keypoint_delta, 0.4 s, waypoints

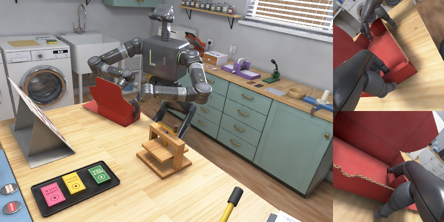R -277 713 1395, -14 98 -16, -65 -21 -73, 96, tips 15 -9 124, 21 103 125, -5 113 122, -19 133 108, -32 113 96. L -134 704 1264, -2 100 0, 83 1 -55, 4, tips 15 -29 125, 18 -48 121, 7 -47 61, -10 -43 56, -22 -42 51. Base. Camera 1522, 4 46 89, 100 -10 0

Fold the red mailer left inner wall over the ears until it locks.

R502462499499499498505503504t500500500i500500500m494506497r505495504l500499501 L502504498493501508500500502t502474491i501506497m500501502r500500500l500500500 B500500500
